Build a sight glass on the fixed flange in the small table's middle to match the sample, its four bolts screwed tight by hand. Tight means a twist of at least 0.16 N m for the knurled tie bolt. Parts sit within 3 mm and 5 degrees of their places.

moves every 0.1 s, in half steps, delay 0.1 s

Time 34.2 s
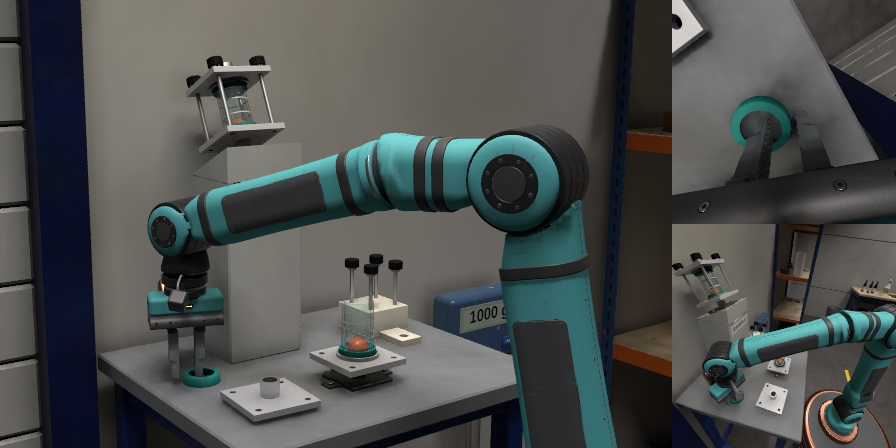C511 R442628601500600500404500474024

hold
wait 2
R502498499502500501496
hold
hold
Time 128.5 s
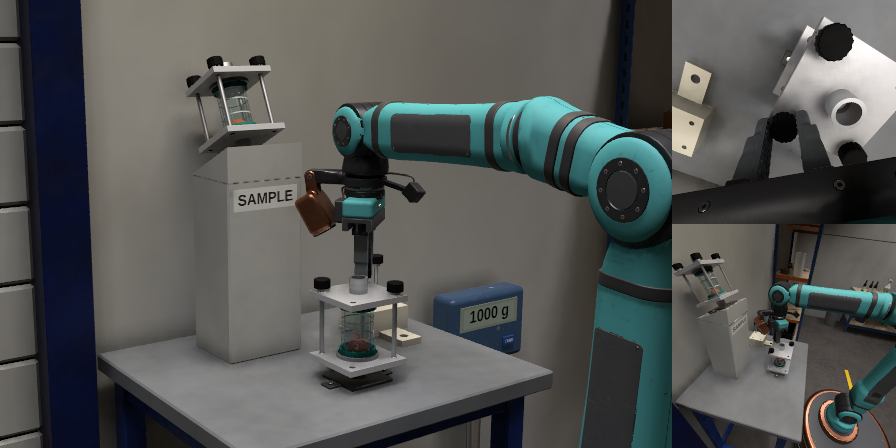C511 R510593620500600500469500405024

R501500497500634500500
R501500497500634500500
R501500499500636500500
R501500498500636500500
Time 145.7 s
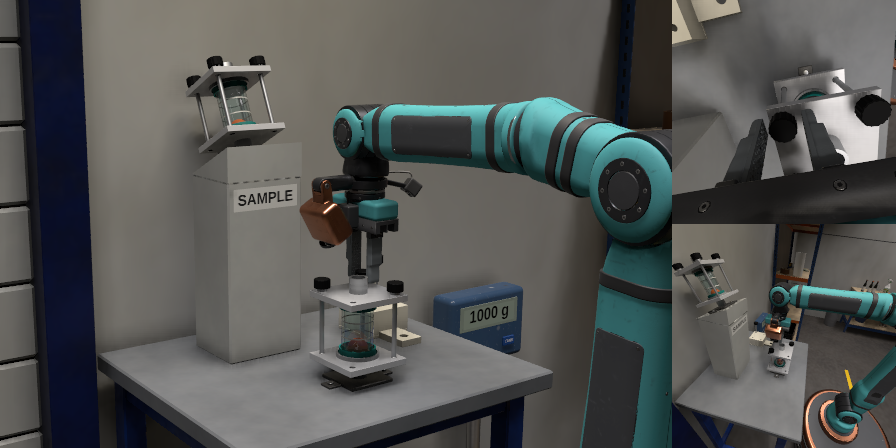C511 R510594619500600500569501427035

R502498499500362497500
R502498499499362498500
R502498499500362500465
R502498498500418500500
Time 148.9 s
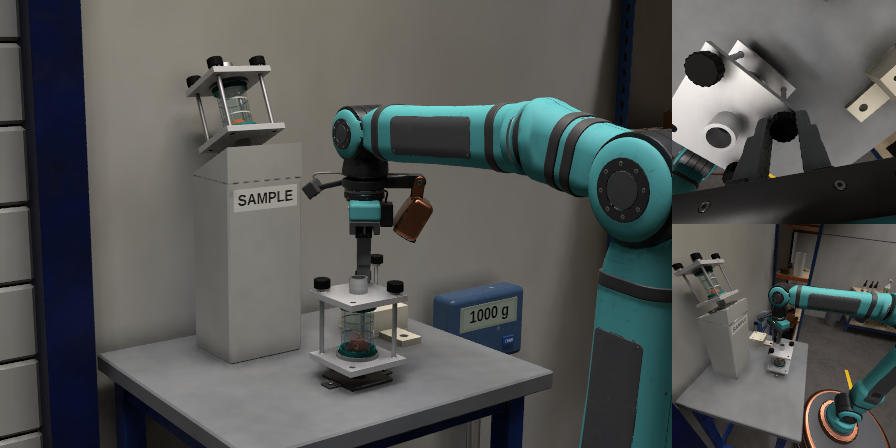C511 R510594620500600500511500599025

R502498498500624502500
R501498497501584502500
R501498497500544500500
hold
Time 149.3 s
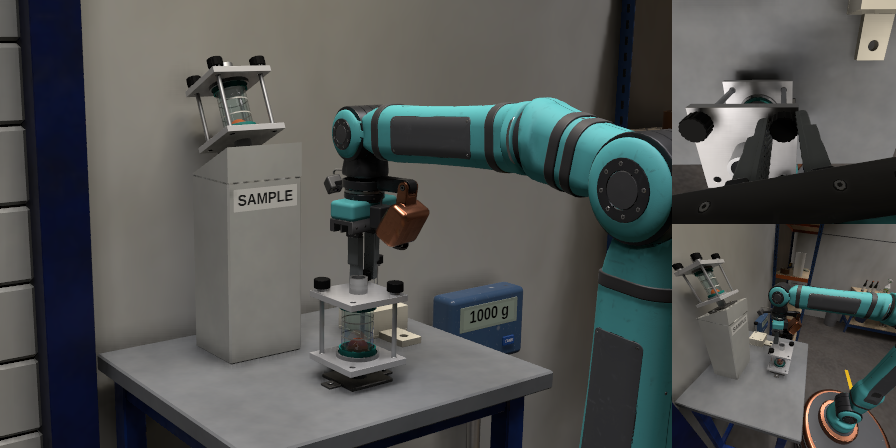C511 R510594619500600500568500573025

hold
hold
R501498499500456500510
R501498499500410500500
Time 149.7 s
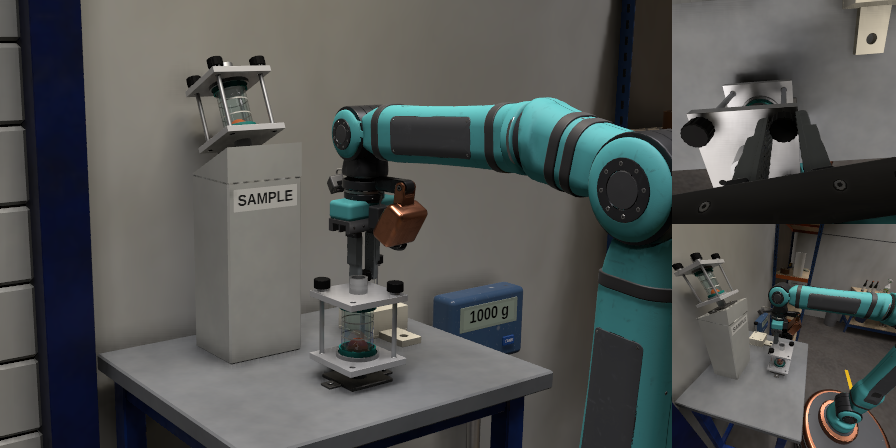C511 R510594619500600500570500571025

R501498499500376500500
R502498499500366500500
R501498497500364500500
R502498498500362500500
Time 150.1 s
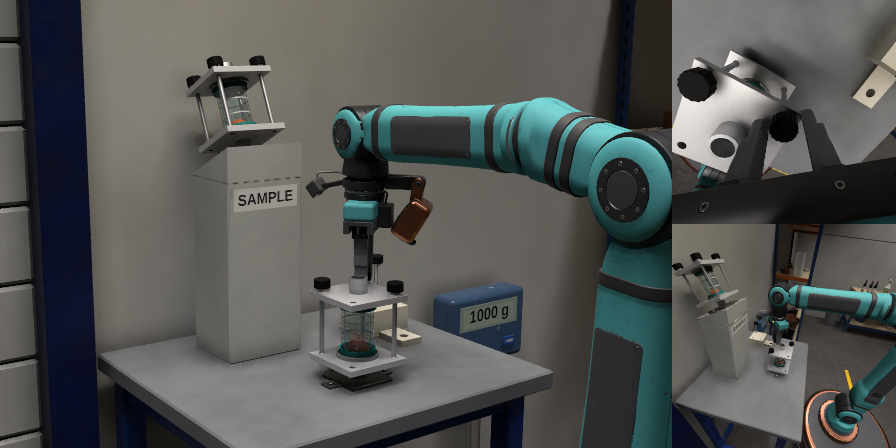C511 R510594620500600500510500600035

R502498498502362500500
R500498498502362500500
R501498498502362501500
R501498498500362500500
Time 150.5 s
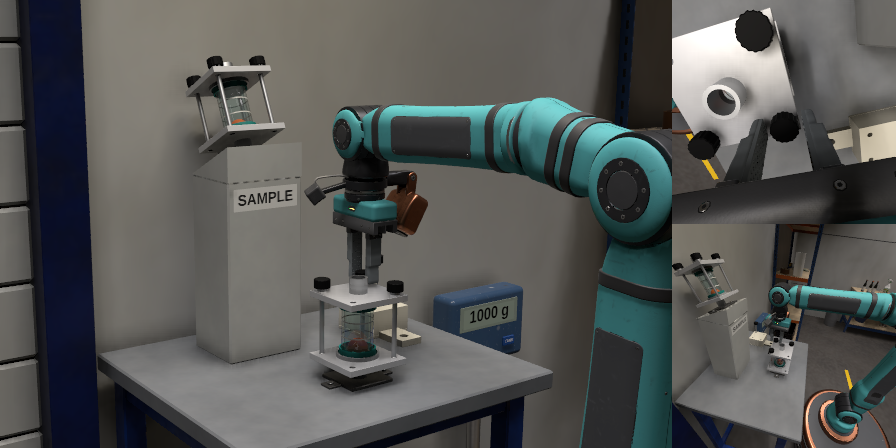C511 R510594619500600500436500577035

R501498499501362499500
R502496499502362499500
R501496497500362500500
R502498498500362500500
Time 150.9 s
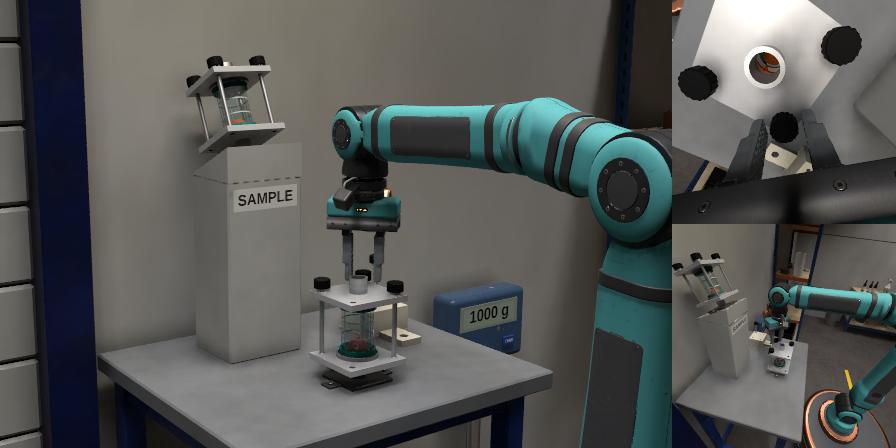C511 R510594619500600500400500507035

R502498498500362500500
R502498499500362500500
R501498498500362500500
R501498498500362500500
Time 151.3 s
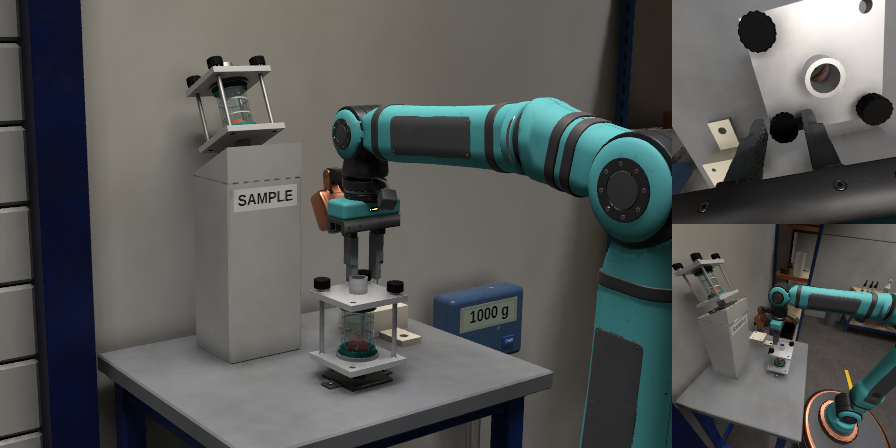C511 R510594619500600500425500433035

R501498499500362500500
R502498499500362500500
R501498497500362500500
R502498498500362500500
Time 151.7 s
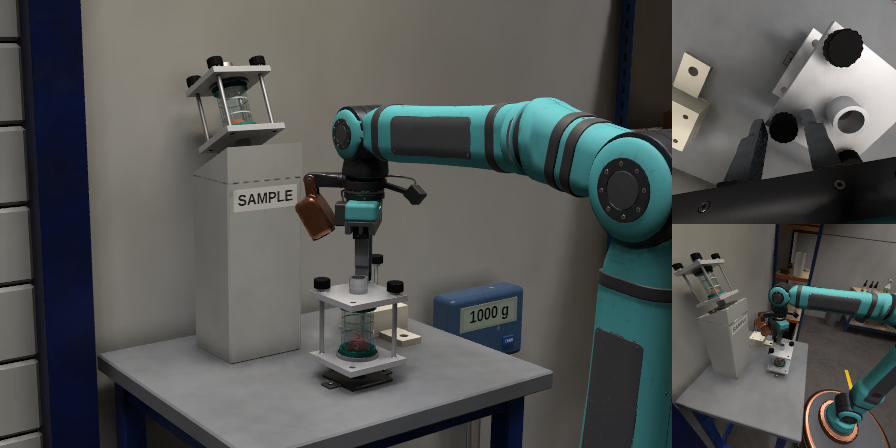C511 R510594619500600500496500400035

R502498498500362500500
R502498499500362500500
R501498498500362500500
R501498498500362500500
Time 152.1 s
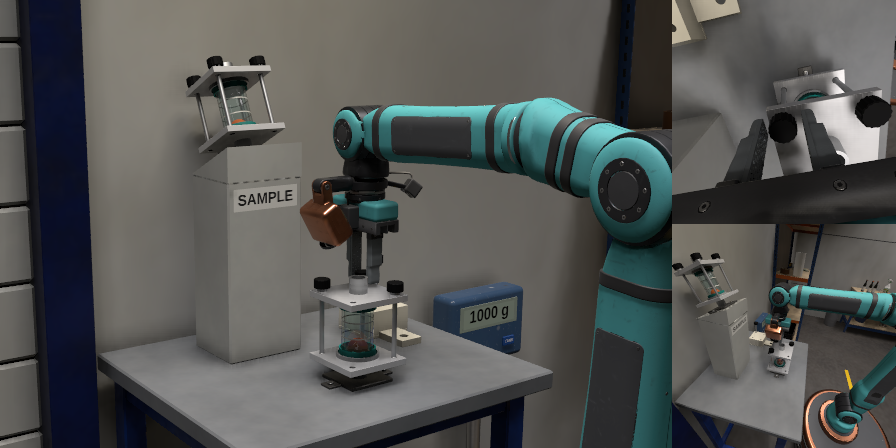C511 R510594619500600500569500427035

R502498499502362499500
R502498499501362497500
R499496498499362498465
R500496498500418498500
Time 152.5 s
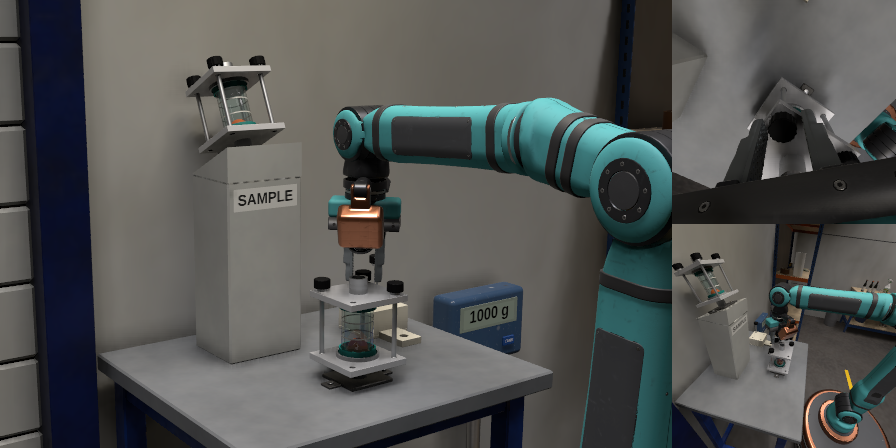C511 R510594619500600500600500499033

R502498498500504500500
R502498498500582500500
R502498498500622500500
R502498498500636500500
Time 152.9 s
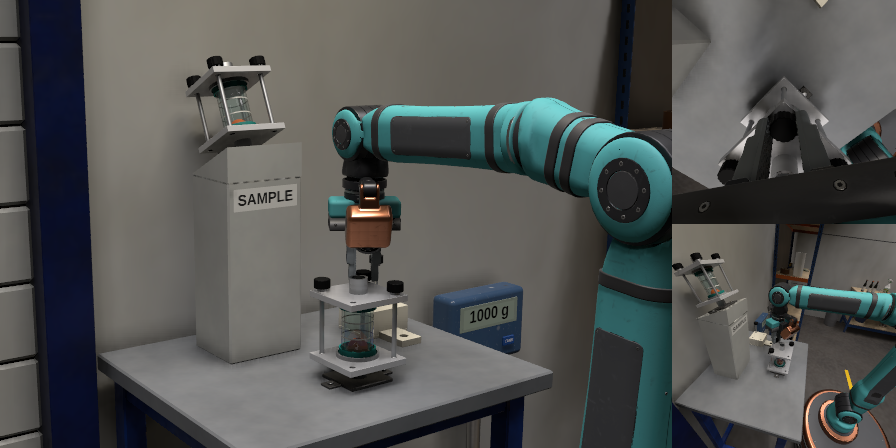C511 R510594619500600500600500497024

R502498500500640502500
R502498499501642502500
R503498498501642502500
R503498497501640501500
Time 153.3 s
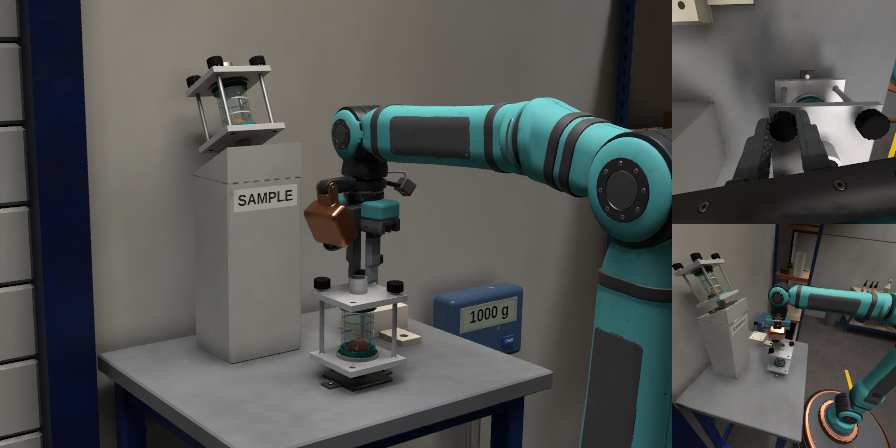C511 R510594619500600500567500426024

R504498498502640501500
R503498497499640502500
R502498499500642502500
R504498498500642500500
